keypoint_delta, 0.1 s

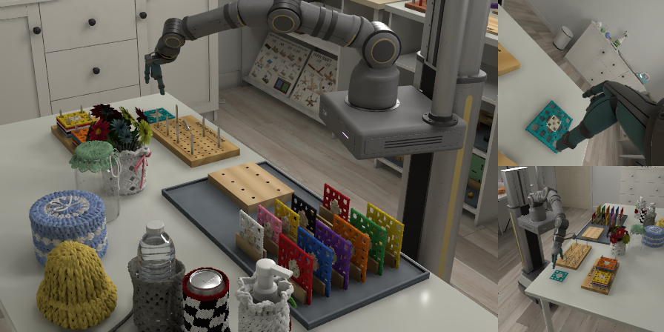R -265 730 1951, -2 100 2, -54 -3 84, 61, tips 13 -10 103, 13 89 104, 5 37 64. Base. Camera 828, 1 45 89, 100 -1 0

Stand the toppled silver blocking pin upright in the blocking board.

R501500499500499505502500495t500505500i499495499m500500499
